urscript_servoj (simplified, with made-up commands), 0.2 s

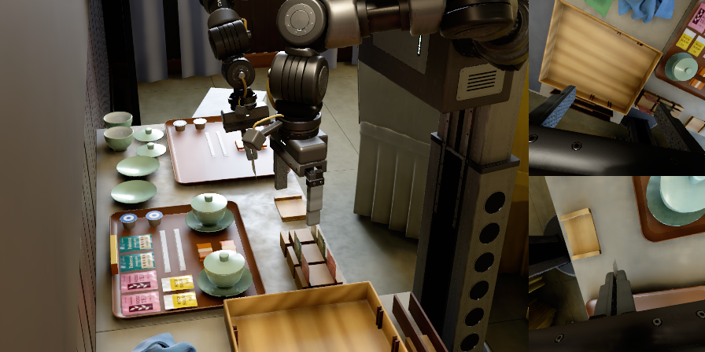R joints 86 35 -109 118 -62 -7 92, 412 -179 124, -8 19 -98, 97 -20 -12, 3. L joints 124 38 -131 88 -73 27 134, 564 387 345, 0 0 -100, 0 -100 0, 110. Torso joints 805. Base. Camera 1005 1289 949, -34 -80 -49, -92 39 0
right: servoj([1.5021, 0.6072, -1.9076, 2.0578, -1.0786, -0.1135, 1.6039])
right: rq_move(249)
left: servoj([2.1667, 0.6661, -2.2799, 1.5362, -1.2740, 0.4679, 2.3452])
left: rq_move(0)
set_torso([0.805])
set_base([0.000, 0.000, 0.0000])

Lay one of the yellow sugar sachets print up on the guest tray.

right: servoj([1.5029, 0.7710, -1.9216, 2.0334, -1.0838, -0.0431, 1.4281])
right: rq_move(246)
set_base([0.000, 0.000, -0.0001])
